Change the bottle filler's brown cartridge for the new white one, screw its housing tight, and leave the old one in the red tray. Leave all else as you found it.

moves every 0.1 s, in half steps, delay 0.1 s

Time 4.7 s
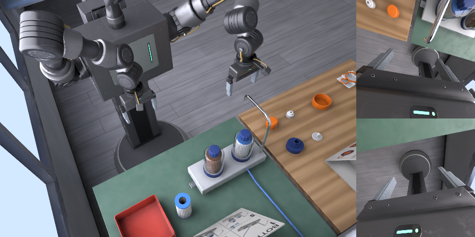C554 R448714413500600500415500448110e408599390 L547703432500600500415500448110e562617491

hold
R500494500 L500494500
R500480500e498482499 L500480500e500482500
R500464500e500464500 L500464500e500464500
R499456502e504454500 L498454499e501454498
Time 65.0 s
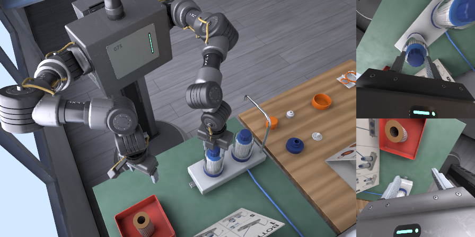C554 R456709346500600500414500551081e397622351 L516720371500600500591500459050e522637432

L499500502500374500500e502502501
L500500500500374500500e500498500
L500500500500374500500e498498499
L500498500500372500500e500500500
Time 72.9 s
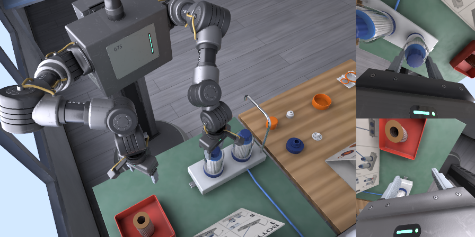C554 R456709346500600500414500551081e397622351 L516721371500600500429500429055e515626434

L500486500500496500514
L500462500500490500500
L500432500498480499500
L500406500498472499500
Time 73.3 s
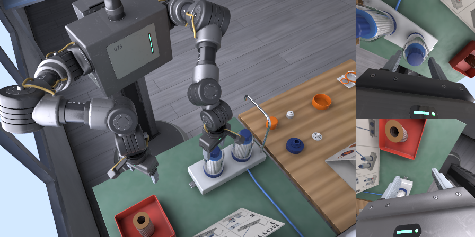C554 R456709346500600500414500551081e397622351 L516718371500600501431500428069e515625435

L499400502500470500500
L500410500500474500500
L500440500502482501500
L500470500
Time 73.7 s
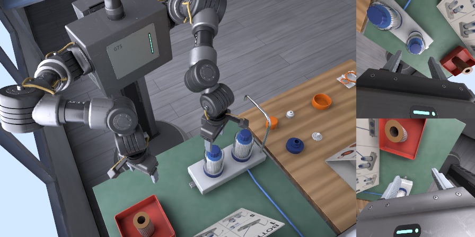C554 R456709346500600500414500551081e397622351 L516701372500600500445500417069e512616439

hold
hold
hold
hold
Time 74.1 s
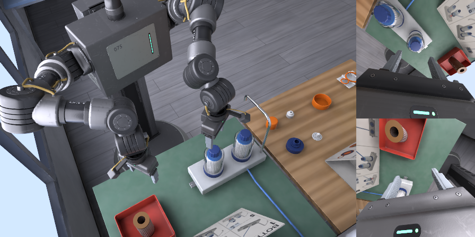C554 R456709346500600500414500551081e397622351 L516697371500600500448500414069e511615439

hold
hold
hold
hold
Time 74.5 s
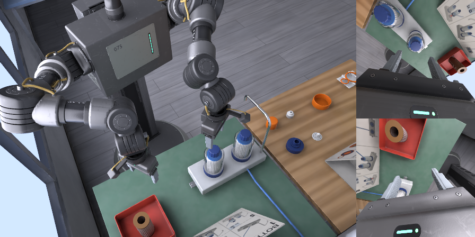C554 R456709346500600500414500551081e397622351 L516697371500600500448500414069e511615439

hold
hold
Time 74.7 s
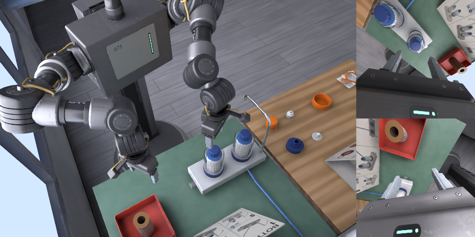C554 R456709346500600500414500551081e397622351 L516697371500600500448500414069e511615439

L500500500
done
